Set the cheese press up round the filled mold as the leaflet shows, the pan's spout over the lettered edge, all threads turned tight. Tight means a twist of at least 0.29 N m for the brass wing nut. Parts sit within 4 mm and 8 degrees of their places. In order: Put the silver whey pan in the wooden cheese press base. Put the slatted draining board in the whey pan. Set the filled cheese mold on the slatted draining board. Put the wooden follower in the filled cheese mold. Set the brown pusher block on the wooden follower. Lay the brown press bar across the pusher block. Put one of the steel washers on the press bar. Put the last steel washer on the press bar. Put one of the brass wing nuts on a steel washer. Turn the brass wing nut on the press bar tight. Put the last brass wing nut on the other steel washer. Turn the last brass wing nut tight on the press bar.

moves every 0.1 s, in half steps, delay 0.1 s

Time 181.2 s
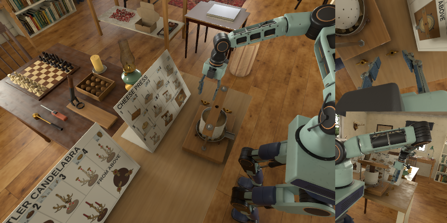C554 R549691416493599487414500550071e637594415

hold
hold
R497512499500500500500
R496528498
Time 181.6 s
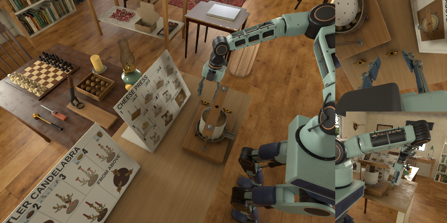C554 R549693416493599488413500550071e636594415

R496536498
R497534499e487504501
R498532501e484490496
R500528500
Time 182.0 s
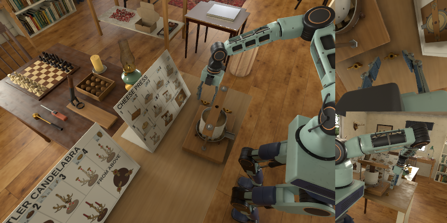C554 R548700416493599488413500550071e633595416

hold
R501504502
hold
R500500500500500500474
hold
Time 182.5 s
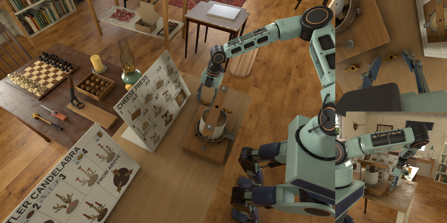C554 R548702416493599488413500550071e632596416

hold
hold
hold
hold
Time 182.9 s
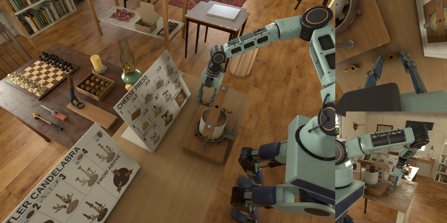C554 R548702416493599488413500550051e632596416

hold
R500500500500500500490
hold
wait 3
R500478500
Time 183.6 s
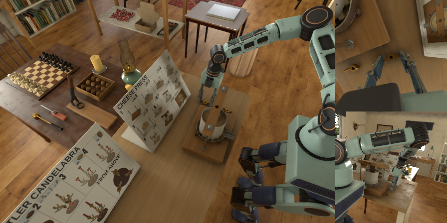C554 R548702416493599488413500550050e632596416

R500450500
R502424499
R500408500
R500400500
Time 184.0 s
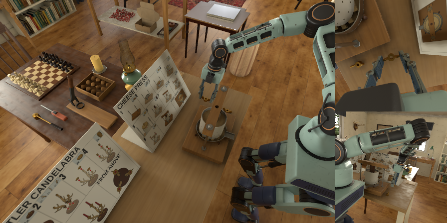C554 R548690416493599488413499550050e635588413

R500392500
R501392497
R501390495
R506394487499502498500
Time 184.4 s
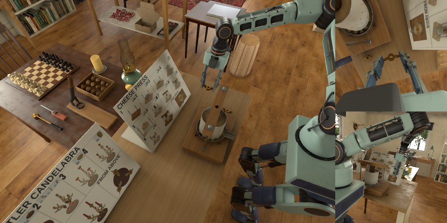C554 R548666416493599488413500550050e638577407

R510398475499504498500
R519404458500508500500
R526418442500510500500
R530432430497512499500
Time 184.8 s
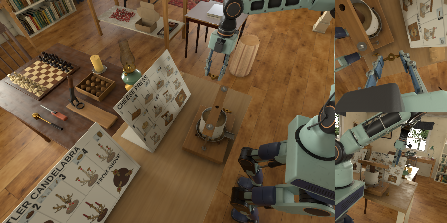C554 R551644409492599489416499554050e644565398

R532450426497514499500
R529468436497514499500
R523480449497510499500
R511492472
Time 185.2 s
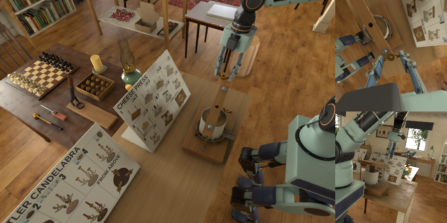C554 R558634393491599490422499563050e651557388

R505498492499502498500
hold
hold
R499514498
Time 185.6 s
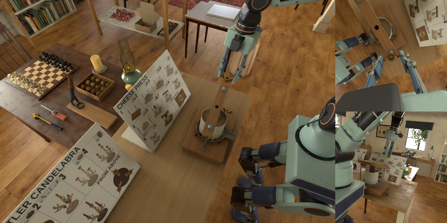C554 R559634392491599489423500563050e652557388

R499528498
R499534498
R499532498
R499524498
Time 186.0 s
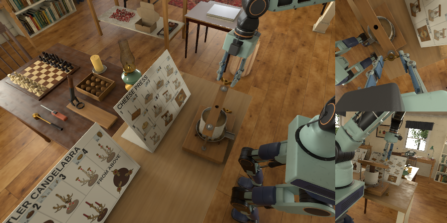C554 R558640391492599489422500563050e651558389

R500518500
R502516499
R500516500
hold
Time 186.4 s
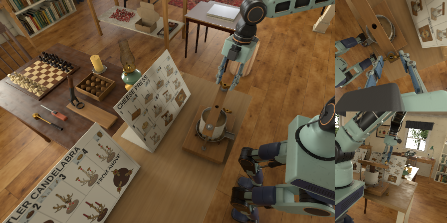C554 R558644391491599489423500563050e651559390

hold
R501502502500516500500
R500502500500532500500
R500502500500538500500
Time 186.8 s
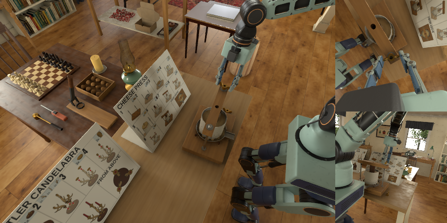C554 R558644391490599490428500569050e651557388

R500502500499540498500
R499502498499538498500
R499502498500536500512e498482478
R499502498500522500500
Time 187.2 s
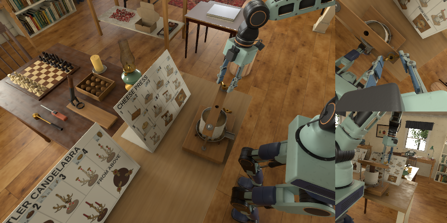C554 R558644391488599494451500587050e651552382

R498500501
hold
R500500500501500497500
R499504498505500485500
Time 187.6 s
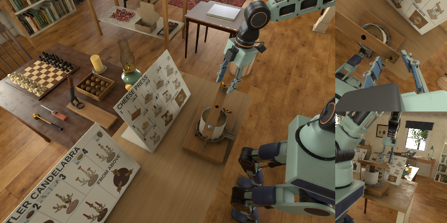C554 R558644391488599494456500590063e650551381

R496506498510500475500
R496504498510500482500
hold
R503498501
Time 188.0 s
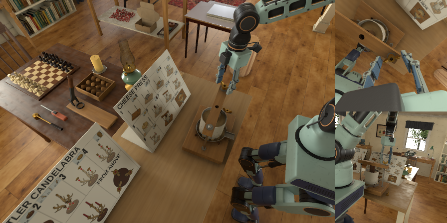C554 R558645390500600500457500590063e641548379

hold
hold
hold
R485500491500500500494
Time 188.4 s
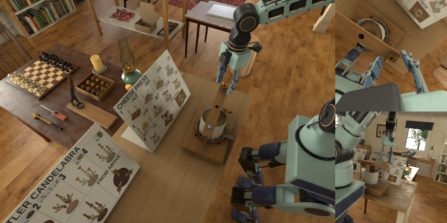C554 R558645391500600500457500590063e641548379

R472500484
R475500494
R485500509
R481500514
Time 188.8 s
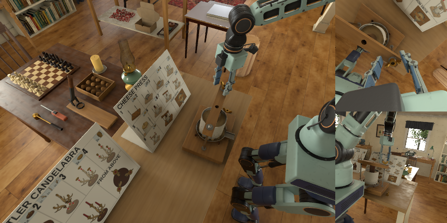C554 R553645390500600500457500590057e636549381

R472500515
R472500527
R478500541
R496500551
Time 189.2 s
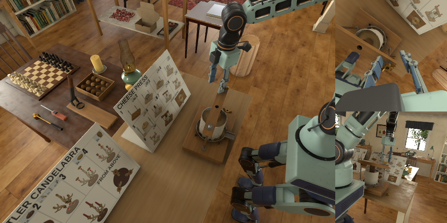C554 R548645394500600500457500590057e631552385

R513500553
R532500544
R547502530
R556502508
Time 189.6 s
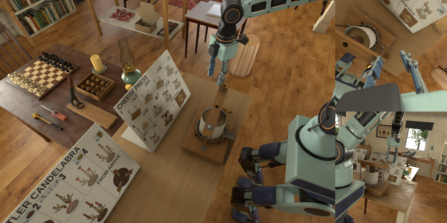C554 R552645404500600500457500590057e637553387

R555500487
R544500468
R529500459
R509500457
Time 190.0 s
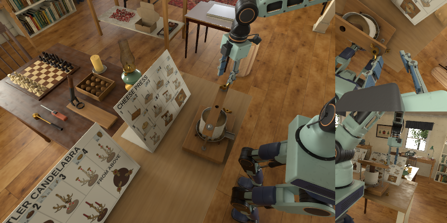C554 R562645401499600501457499590055e645549380

R489500460
R457500461
R433500464
R436500480
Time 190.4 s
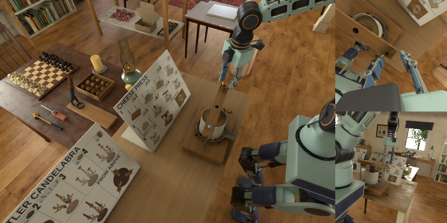C554 R557645392500600501456500590056e638548380

R453500500
R470502528
R477500542
R496500554
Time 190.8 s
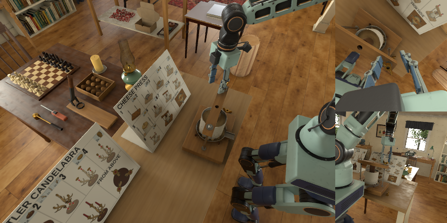C554 R548645394501600500456500590057e631552384

R514500557
R534500547
R545500531
R557502509
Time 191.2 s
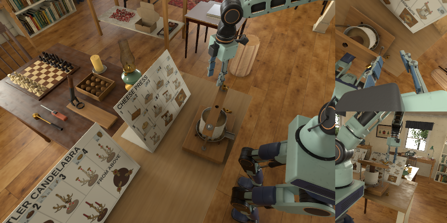C554 R552645404500600500457500590057e636553386

R558502488
R545500470
R528500457
R511500456
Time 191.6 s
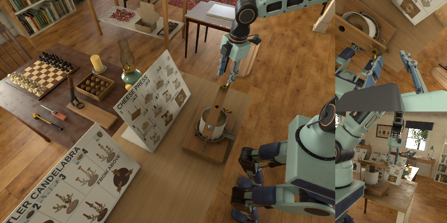C554 R563646399500600501457499590055e645549380

R490500461
R458500462
R432502462
R435502479
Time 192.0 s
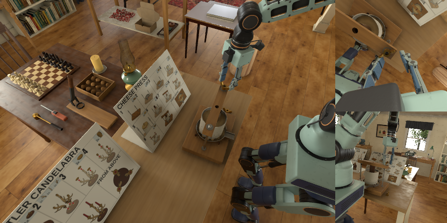C554 R557646392500600501457500590056e637548379

R454500502
R472500527
R478500544
R496500554
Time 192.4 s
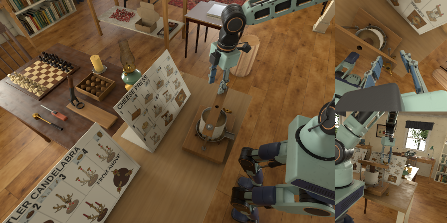C554 R547646395501600500456500590057e631551384

R514500557
R534500547
R546500533
R557500509
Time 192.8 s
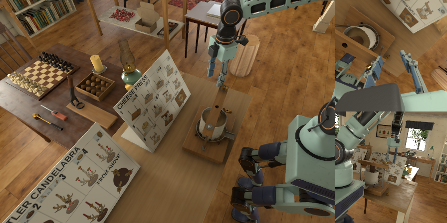C554 R552646404500600500457500590057e636553386

R558500488
R545502470
R526502458
R509500457e504484472
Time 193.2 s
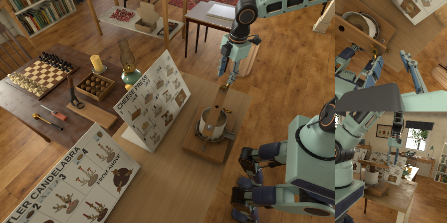C554 R563646399499600500457499590055e644549379

R492500460e489488481
R459500460
R432500462
R434500480
